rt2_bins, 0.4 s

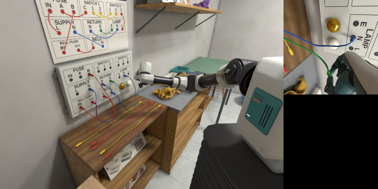R 368 -673 1003, -48 -61 -63, 84 -53 -12, 2, tips 18 34 106, 18 57 108, 7 45 66, -10 42 58, -22 41 53. Base. Camera 423 307 1404, -4 -88 -47, -100 4 0

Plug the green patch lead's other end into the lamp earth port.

0 171 141 167 135 140 212 255 128 130 127 129 126 127 128 128 127 128 129 128 128 129 127 128 128 128
